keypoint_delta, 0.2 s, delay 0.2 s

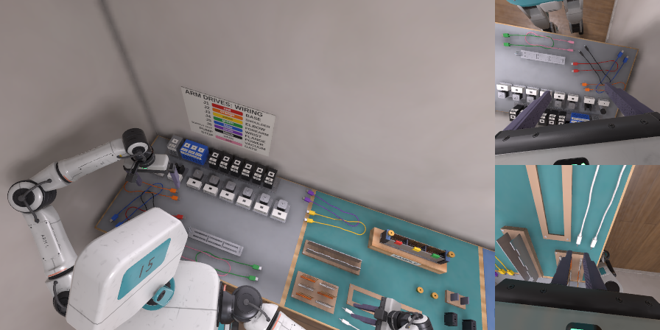R 456 1192 53, -40 89 21, -41 3 -91, 27. L -297 903 452, 0 100 0, -100 0 5, 128. Base. Camera 1274, 2 86 51, 100 -3 0

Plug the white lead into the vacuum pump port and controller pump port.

R502518499505503498500500501 L500500500 B500500500
